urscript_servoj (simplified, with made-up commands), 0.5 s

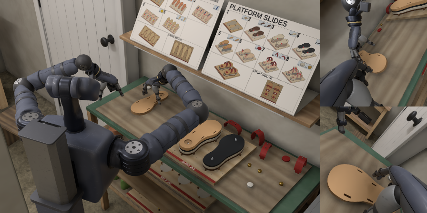R joints 95 27 -91 73 109 -56 -23, 635 -39 861, 1 4 -100, 42 91 4, 94, tips 15 -7 125, 24 101 126, 7 101 125, -10 41 66, -21 39 60. L joints 85 48 -64 114 86 -76 16, 493 111 921, 0 0 -100, -64 77 0, 63, tips 15 6 124, 15 -100 125, 6 -43 74, -10 -41 66, -22 -39 60. Torso joints 511. Base. Camera -837 -717 1991, 74 32 -59, 39 -92 -1
right: servoj([1.6618, 0.4680, -1.5957, 1.2719, 1.8976, -0.9701, -0.4041])
right: rq_move(6)
right: set_thumb([0.015, -0.007, 0.125])
right: set_index([0.024, 0.101, 0.126])
right: set_middle([0.007, 0.101, 0.125])
right: set_ring([-0.010, 0.041, 0.066])
right: set_little([-0.021, 0.039, 0.060])
left: servoj([1.4782, 0.8291, -1.1088, 1.9922, 1.4967, -1.3343, 0.2815])
left: rq_move(87)
left: set_thumb([0.015, 0.006, 0.124])
left: set_index([0.015, -0.100, 0.125])
left: set_middle([0.006, -0.043, 0.074])
left: set_ring([-0.010, -0.041, 0.066])
left: set_little([-0.022, -0.039, 0.060])
set_torso([0.511])
set_base([0.000, 0.000, 0.0000])

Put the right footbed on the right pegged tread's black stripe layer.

right: servoj([1.6593, 0.3306, -1.5871, 1.0769, 1.9660, -1.0521, -0.5655])
right: set_middle([0.007, 0.101, 0.126])
right: set_ring([-0.010, 0.041, 0.065])
left: servoj([1.4783, 0.8300, -1.1078, 1.9923, 1.4986, -1.3341, 0.2811])
left: set_thumb([0.015, 0.007, 0.124])
left: set_index([0.015, -0.100, 0.126])
left: set_middle([0.006, -0.044, 0.074])
left: set_little([-0.021, -0.039, 0.060])
set_base([0.000, 0.000, -0.0004])
